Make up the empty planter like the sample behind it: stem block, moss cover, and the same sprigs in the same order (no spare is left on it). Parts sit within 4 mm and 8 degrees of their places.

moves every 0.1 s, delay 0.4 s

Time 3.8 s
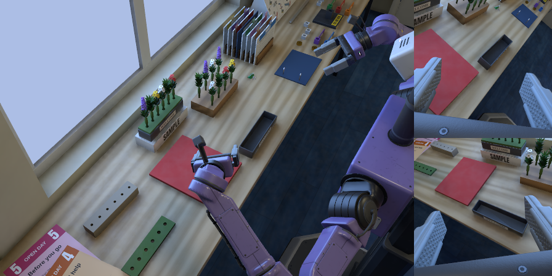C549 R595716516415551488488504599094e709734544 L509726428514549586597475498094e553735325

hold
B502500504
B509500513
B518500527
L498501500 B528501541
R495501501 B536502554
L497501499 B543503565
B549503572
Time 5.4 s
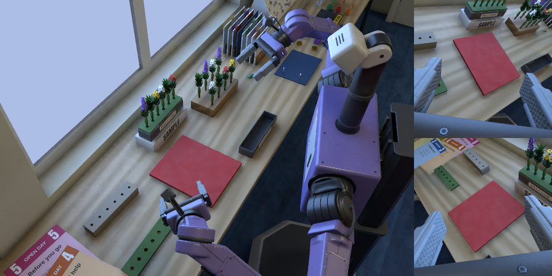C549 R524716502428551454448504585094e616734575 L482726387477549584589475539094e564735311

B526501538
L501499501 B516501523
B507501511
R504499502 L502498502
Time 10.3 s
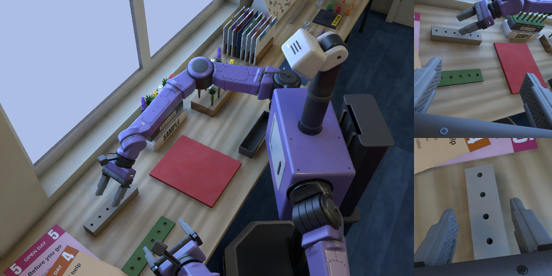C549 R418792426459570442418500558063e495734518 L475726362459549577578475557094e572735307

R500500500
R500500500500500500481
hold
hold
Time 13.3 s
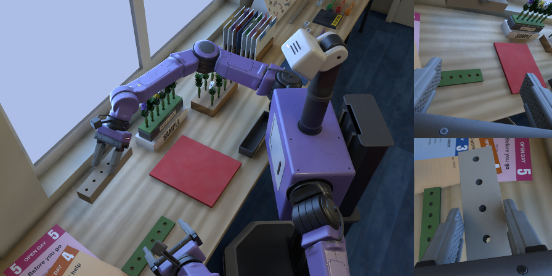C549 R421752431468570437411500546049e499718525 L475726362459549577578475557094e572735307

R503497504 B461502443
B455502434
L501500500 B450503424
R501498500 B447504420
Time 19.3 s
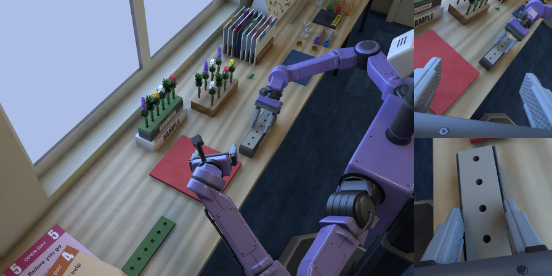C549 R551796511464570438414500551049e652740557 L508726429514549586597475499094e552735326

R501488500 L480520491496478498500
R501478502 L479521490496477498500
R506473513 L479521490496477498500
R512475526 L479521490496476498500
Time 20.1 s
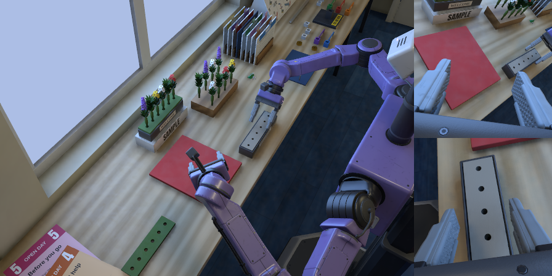C549 R553788515464570439414500551061e655737557 L498736425486554583590473534074e557741323

R526484563 L480522488496476498500
R526486564 L480521488496477498500
R526488564 L480522488496477497500
R525489562 L480521488496477497500
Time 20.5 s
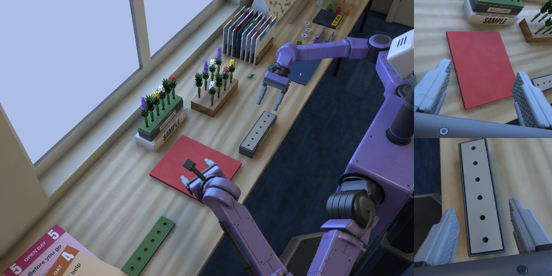C549 R561780534464570439414500551061e665734558 L491743421464559573576473559074e560743321

R522491553 L481522487496476497500
R517493541 L481521487496476498500
R510496524 L481521486496476498500
L481521486496476498500
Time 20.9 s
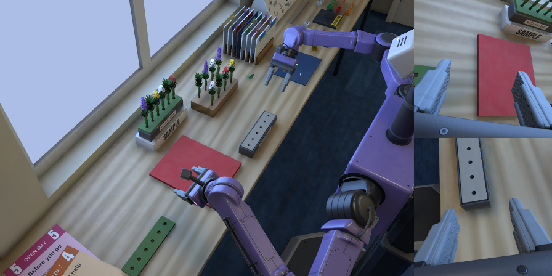C549 R571776556464570438414500551061e668732558 L484751417448563557556474579074e560742321

L482521486496476498500
L483521487496476498500
L483521487496476498500
L483521486496476498500
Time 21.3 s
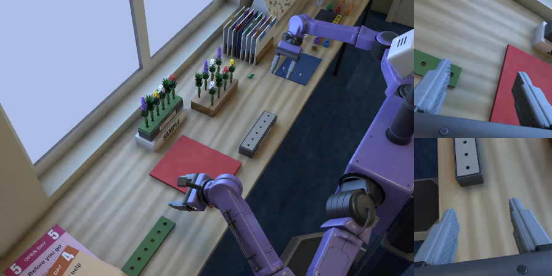C549 R575774566464570438414500551061e668731558 L477758412436567538530477593074e557740323

L483521486496477498500
L484521486496477498500
L484521486496477497500
L485520486496476497500
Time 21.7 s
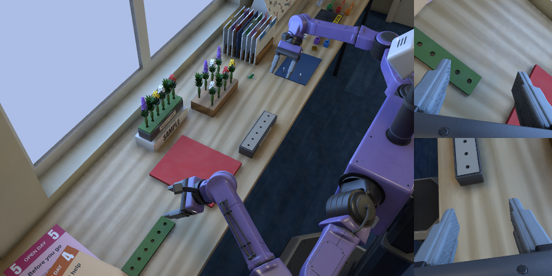C549 R575774566464570438414500551061e668731558 L471766408430570515502481598074e550735327

L485521486496476498500
L486520487496476498500
L486521487496477498500
R500500500 L486520487496477497500
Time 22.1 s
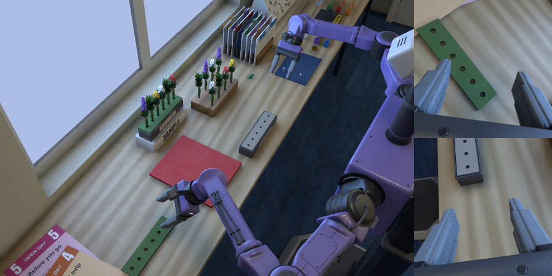C549 R575774566464570439414500551061e668731558 L464774402432573489470487595074e543729333

L486521487496477498500
L487520487496476498500
L487520488496476498500
L488520488496477497500e482504536
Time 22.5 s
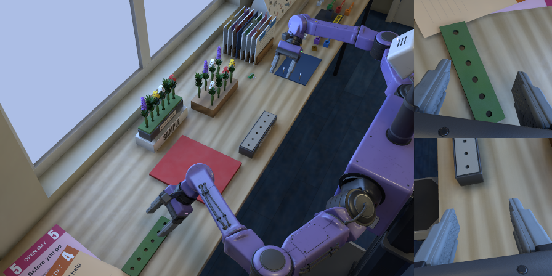C549 R575774566464570439414500551061e668731558 L460780398439573470448491585074e535725343

L488519489497478498500
L489518489497480498500
L492512493498486499500
hold
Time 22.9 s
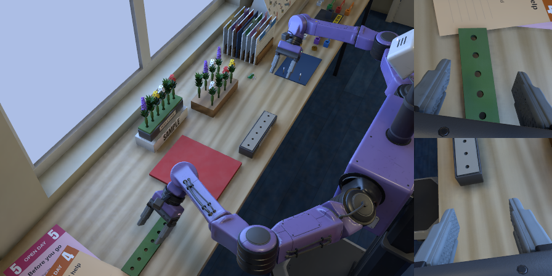C549 R575774566464570439414500551061e668731558 L455787394453573450425497566074e528724356

hold
hold
hold
L502510502500500500496
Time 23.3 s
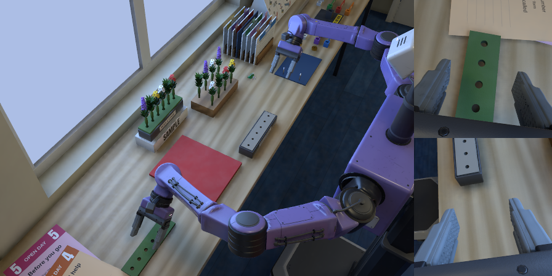C549 R575774566464570439414500551061e668731558 L452792391465572440414500551074e525726365

L503520504
L504528505
L502528505
L502526503
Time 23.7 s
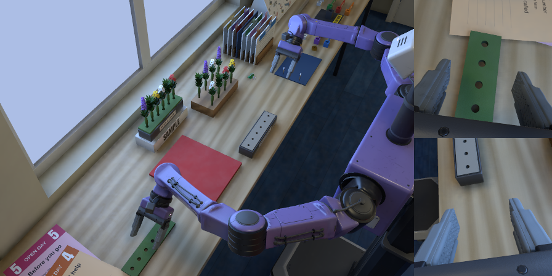C549 R575774566464570439414500551061e668731558 L452793391465572440414500551073e525726365

L501522502
L501514501
hold
L500501500
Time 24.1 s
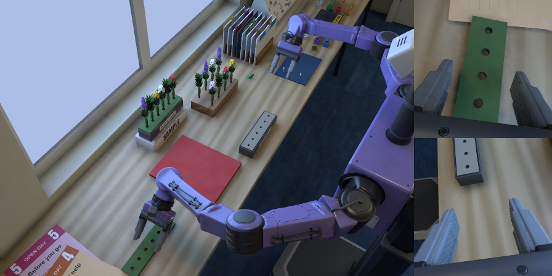C549 R575774566464570439414500551061e668731558 L453802393465572440414500551070e524730368

hold
L500499500500501500481
hold
hold
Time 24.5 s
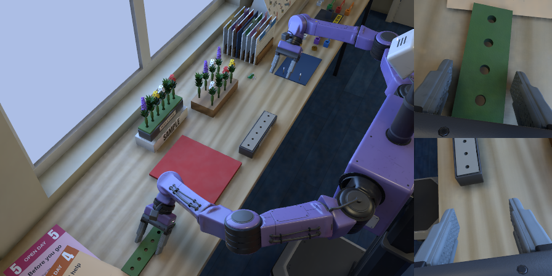C549 R575774566464570439414500551061e668731558 L453806393465572440414500551070e524732369

hold
hold
L500500500500500500495
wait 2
L499491500500507500500
L498483501500515500500
L497480502500522500500
L498484503500524500500
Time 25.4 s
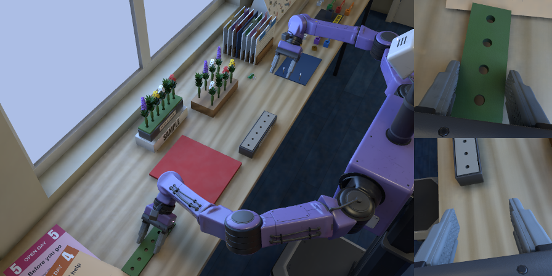C549 R575774566464570438414500551061e668731558 L453806393464572440414500552055e524732368

L498490504500524500500
L497494504500524500500
L497497504500524500500
L498498504500524500500
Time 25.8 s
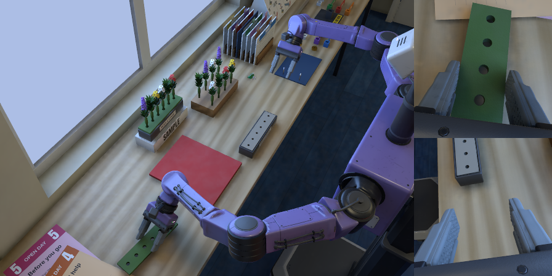C549 R575774566464570438414500551061e668731558 L453800394452572449427500569055e526729360

L499498505500524500500
L500498506500524500500
L500497507500524500500
L501497508501524500500
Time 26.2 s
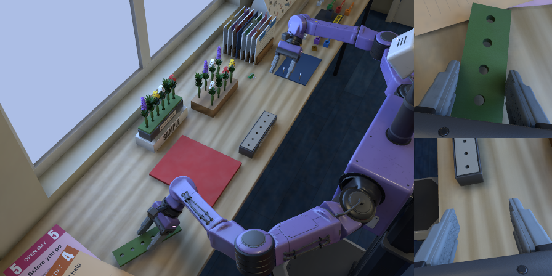C549 R575774566464570438414500551061e668731558 L452799395440572465450501587055e530729351

L502497509501524500500
L504497511501525500500
L506495515500525500500
L509494520500525500500
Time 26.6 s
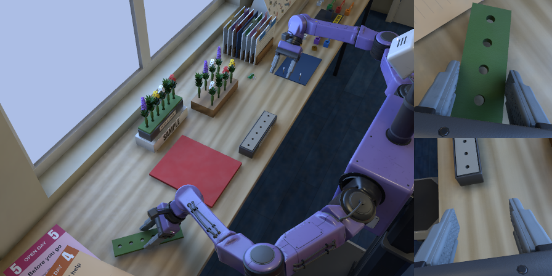C549 R575774566464570438414500551061e668731558 L452798397433572484477501597055e535730342

L514492527500524500500
L519491535500524500500
L525488544500524500500
L529486551500524500500
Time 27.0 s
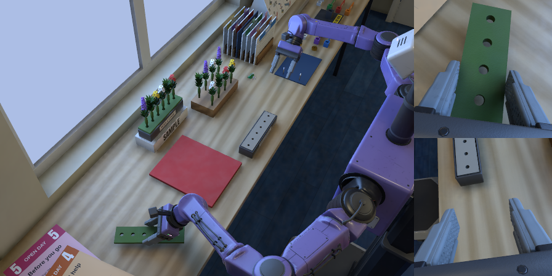C549 R575774566464570438414500551061e668731558 L454797402431572505507500600055e540732336

L532486555501524500500
L533486556501524500500
L533486555501525500500
L533485555500525500500
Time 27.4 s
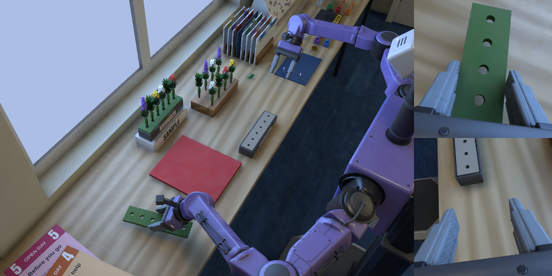C549 R575774566464570439414500551061e668731558 L461793416435572524535501594055e541732335

L533485555500525500500e488493515
L533486555500524500500e486493519
L534487555500524500500e485492522
L535488554500524500500e485491523
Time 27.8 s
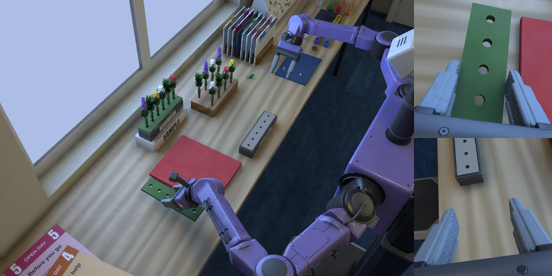C549 R575774566464570439414500551061e668731558 L473788435445572542561500579055e539730338

L535490554500525499500
L536493554500525499500
L536496555501525500500
L536498555501524500500
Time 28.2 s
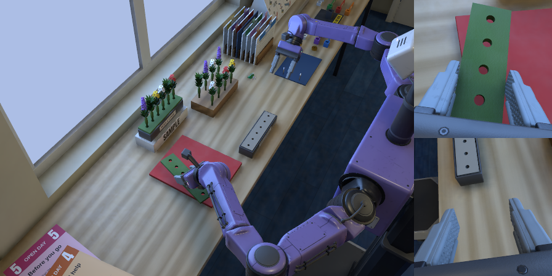C549 R575774566464570439414500551061e668731558 L485783454459572556581501559055e533727346

L536501555501524500500
L537503554500524500500
L538504554500524500500
L538504553500524500500
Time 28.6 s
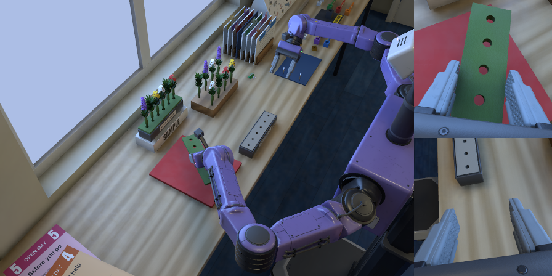C549 R575774566464570439414500551061e668731558 L498782473478572566595500532055e528724357

L537504554501524500500
L537504553501524500500
L537505553500524500500
L537504553500524500500
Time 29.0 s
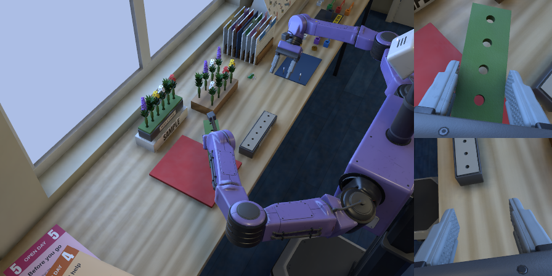C549 R575774566464570439414500551061e668731558 L511783492497572569600500503055e523723373

L537504552500524500500
L536504550501523500500
L530503540501519500500
L521502529501514500500
